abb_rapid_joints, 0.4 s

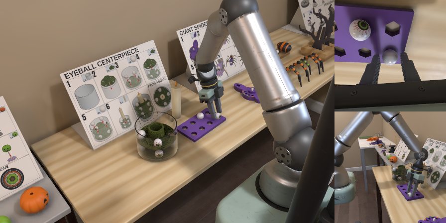R joints 7 38 -13 107 -2 51 -30, 453 -164 37, -29 -7 -95, 23 -97 0, 35. Torso joints 508. Base. Camera -196 608 788, 63 -50 -60, -64 -76 -4
MoveAbsJ [6.8,37.7,-13.3,107.2,-1.5,50.7,-30.5], vmax, fine, tool0;
g_MoveTo 35.0;
Set_torso [508.2];
Set_base [0.0,0.0,0.0];

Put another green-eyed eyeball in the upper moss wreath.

MoveAbsJ [4.3,44.4,-14.6,99.2,-4.6,62.7,-27.6], vmax, fine, tool0;
g_MoveTo 0.0;
Set_base [0.1,0.1,0.0];
